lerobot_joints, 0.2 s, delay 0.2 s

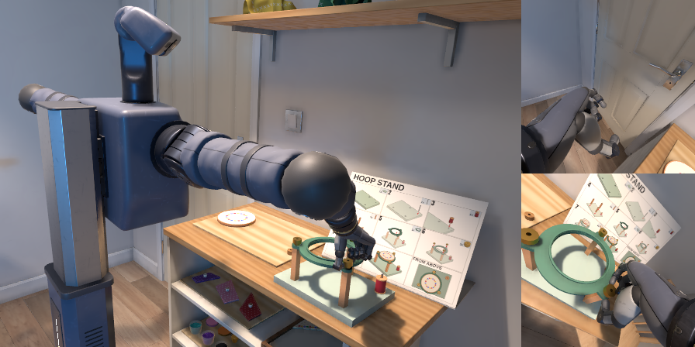R joints 44 98 -68 130 50 -41 50, 400 -384 130, -2 -1 -100, 100 6 -2, 19, tips 17 23 107, 17 71 108, 7 44 69, -10 41 61, -22 40 55. L joints 66 118 -94 140 13 -50 154, 378 491 212, 68 -18 -71, -26 -97 0, 39, tips 15 -10 115, 15 -84 116, 6 -43 74, -10 -40 66, -21 -39 60. Torso joints 718. Base. Camera -348 -893 600, 64 72 -26, 76 -65 4
{"right_j1.pos": 44.3, "right_j2.pos": 98.3, "right_j3.pos": -68.0, "right_j4.pos": 130.4, "right_j5.pos": 49.9, "right_j6.pos": -40.8, "right_j7.pos": 49.8, "right_grip.pos": 20, "right_thumb_x.pos": 16.8, "right_thumb_y.pos": 23.0, "right_thumb_z.pos": 106.6, "right_index_x.pos": 16.9, "right_index_y.pos": 70.6, "right_index_z.pos": 107.8, "right_middle_x.pos": 6.6, "right_middle_y.pos": 44.1, "right_middle_z.pos": 68.7, "right_ring_x.pos": -9.9, "right_ring_y.pos": 41.1, "right_ring_z.pos": 60.8, "right_little_x.pos": -21.8, "right_little_y.pos": 40.3, "right_little_z.pos": 55.0, "left_j1.pos": 65.8, "left_j2.pos": 117.8, "left_j3.pos": -93.7, "left_j4.pos": 139.9, "left_j5.pos": 12.6, "left_j6.pos": -49.5, "left_j7.pos": 153.6, "left_grip.pos": 41, "left_thumb_x.pos": 14.9, "left_thumb_y.pos": -9.7, "left_thumb_z.pos": 115.1, "left_index_x.pos": 14.5, "left_index_y.pos": -84.1, "left_index_z.pos": 115.8, "left_middle_x.pos": 6.2, "left_middle_y.pos": -43.1, "left_middle_z.pos": 74.2, "left_ring_x.pos": -9.8, "left_ring_y.pos": -40.3, "left_ring_z.pos": 66.0, "left_little_x.pos": -21.1, "left_little_y.pos": -38.8, "left_little_z.pos": 59.6, "t1.pos": 717.7, "forward.pos": 0.0, "left.pos": 0.0, "turn_left.pos": 0.0}

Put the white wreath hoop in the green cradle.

{"right_j1.pos": 39.7, "right_j2.pos": 99.2, "right_j3.pos": -62.9, "right_j4.pos": 121.6, "right_j5.pos": 89.1, "right_j6.pos": -30.5, "right_j7.pos": -7.9, "right_grip.pos": 20, "right_thumb_x.pos": 16.8, "right_thumb_y.pos": 23.0, "right_thumb_z.pos": 106.6, "right_index_x.pos": 16.9, "right_index_y.pos": 71.0, "right_index_z.pos": 107.9, "right_middle_x.pos": 6.6, "right_middle_y.pos": 43.1, "right_middle_z.pos": 73.7, "right_ring_x.pos": -9.9, "right_ring_y.pos": 40.3, "right_ring_z.pos": 65.1, "right_little_x.pos": -20.9, "right_little_y.pos": 38.9, "right_little_z.pos": 59.4, "left_j1.pos": 65.8, "left_j2.pos": 117.7, "left_j3.pos": -93.6, "left_j4.pos": 139.9, "left_j5.pos": 12.6, "left_j6.pos": -49.6, "left_j7.pos": 153.5, "left_grip.pos": 41, "left_thumb_x.pos": 14.9, "left_thumb_y.pos": -9.6, "left_thumb_z.pos": 115.1, "left_index_x.pos": 14.6, "left_index_y.pos": -84.1, "left_index_z.pos": 115.9, "left_middle_x.pos": 6.2, "left_middle_y.pos": -43.1, "left_middle_z.pos": 74.3, "left_ring_x.pos": -9.8, "left_ring_y.pos": -40.8, "left_ring_z.pos": 65.4, "left_little_x.pos": -20.9, "left_little_y.pos": -39.2, "left_little_z.pos": 59.6, "t1.pos": 717.7, "forward.pos": 0.0, "left.pos": 0.0, "turn_left.pos": 0.0}
